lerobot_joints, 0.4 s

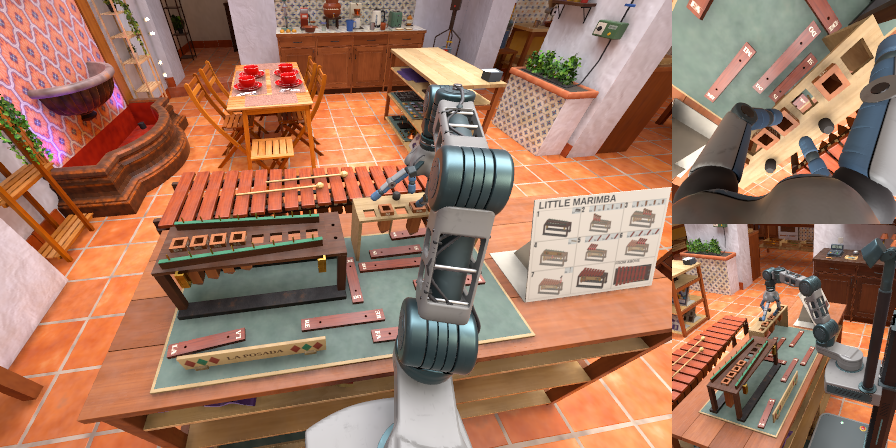R joints 16 1 18 77 -4 85 -14, 607 -162 244, 0 1 -100, 100 1 0, 42, tips 0 -16 157, 126 0 136, 0 45 157, -126 0 136. Torso joints 586. Base. Head -8 43. Camera 22 151 723, 73 -10 -68, -14 -99 0
{"j1.pos": 16.4, "j2.pos": 1.2, "j3.pos": 18.2, "j4.pos": 76.8, "j5.pos": -4.2, "j6.pos": 85.1, "j7.pos": -13.7, "grip.pos": 26, "thumb_x.pos": 0.0, "thumb_y.pos": -15.9, "thumb_z.pos": 157.2, "index_x.pos": 126.1, "index_y.pos": 0.0, "index_z.pos": 135.7, "middle_x.pos": 0.0, "middle_y.pos": 45.0, "middle_z.pos": 157.5, "ring_x.pos": -126.1, "ring_y.pos": 0.0, "ring_z.pos": 135.7, "t1.pos": 585.6, "forward.pos": 0.0, "left.pos": 0.0, "turn_left.pos": 0.0, "pan.pos": -7.9, "tilt.pos": 42.9}

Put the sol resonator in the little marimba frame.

{"j1.pos": 16.5, "j2.pos": 0.6, "j3.pos": 18.0, "j4.pos": 78.9, "j5.pos": -1.6, "j6.pos": 82.9, "j7.pos": -15.9, "grip.pos": 26, "thumb_x.pos": 0.0, "thumb_y.pos": -16.6, "thumb_z.pos": 156.9, "index_x.pos": 126.2, "index_y.pos": 0.0, "index_z.pos": 135.7, "middle_x.pos": 0.0, "middle_y.pos": 44.1, "middle_z.pos": 157.5, "ring_x.pos": -126.2, "ring_y.pos": 0.0, "ring_z.pos": 135.7, "t1.pos": 585.6, "forward.pos": 0.1, "left.pos": 0.0, "turn_left.pos": 0.0, "pan.pos": -8.0, "tilt.pos": 42.9}
